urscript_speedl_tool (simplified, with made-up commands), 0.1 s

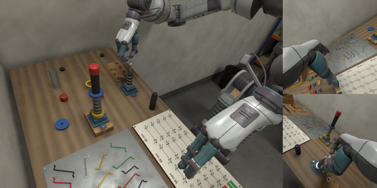R -9 466 704, 11 99 -8, -60 0 -80, 9, tips 24 36 134, 27 76 136, 9 56 79. L 203 389 221, 0 100 0, 84 0 55, 119, tips 21 13 152, 30 -130 154, 6 -130 154. Base. Camera 644, 8 69 72, 99 -11 0

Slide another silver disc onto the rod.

right: speedl(in_tool([0.042, 0.001, 0.016, 0.00, 0.00, 0.00]), a=5)
right: rq_move(255)
right: set_thumb([0.000, 0.000, 0.000])
right: set_index([0.000, 0.000, 0.000])
right: set_middle([0.000, 0.000, 0.000])
left: speedl(in_tool([0.000, 0.000, 0.000, 0.00, 0.00, 0.00]), a=5)
left: rq_move(0)
left: set_thumb([0.000, 0.000, 0.000])
left: set_index([0.000, 0.000, 0.000])
left: set_middle([0.000, 0.000, 0.000])
set_base([0.000, 0.000, 0.00])
